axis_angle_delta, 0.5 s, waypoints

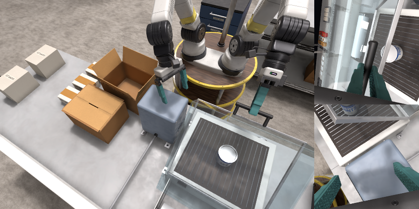R 626 -14 308, 13 33 -93, 94 -35 0, 110. L 635 281 398, 68 5 -73, -74 0 -68, 14. Camera 1069 177 928, -47 -31 -83, -50 87 -4

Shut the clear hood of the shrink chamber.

right position: 0.0 -0.1 0.0; rotation: 0.43 -0.27 -0.86 0.3
left position: -7.9 0.0 -10.0; rotation: -0.11 0.99 -0.10 10.2; gripper: 0.9
